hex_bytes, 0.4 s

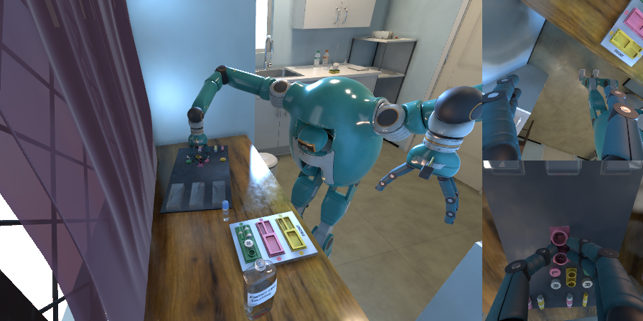R -218 604 988, -3 100 -1, -99 -3 -12, 13, tips 0 -16 146, 12 13 146, -12 13 146. L 411 386 431, 0 100 0, -68 0 73, 126, tips 0 75 145, 12 -74 147, -12 -74 147. Base. Camera 689, -1 53 85, 100 2 0

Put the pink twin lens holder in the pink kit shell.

C884B47B87B882E792FFF800800800800800800800800800800800800800800800000800800800800800800800800800800800800
